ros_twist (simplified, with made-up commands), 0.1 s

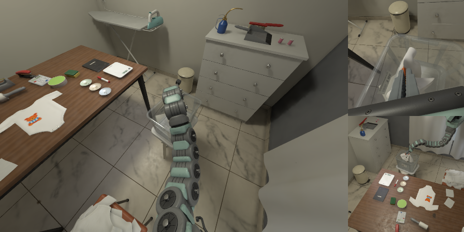R 717 -435 790, 41 -47 -79, -75 -66 0, 4. Base. Head -40 54. Camera 276 -46 1394, 45 -37 -81, -64 -77 0

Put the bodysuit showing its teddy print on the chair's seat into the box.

twist: {linear: {x: 0.010, y: -0.010, z: -0.220}, angular: {x: 0.10, y: 0.09, z: 0.01}}
gripper: {position: 0.000}
cmd_vel: {linear: {x: 0.000, y: 0.000}, angular: {z: 0.00}}
head: {pan: 0.00, tilt: 0.00}
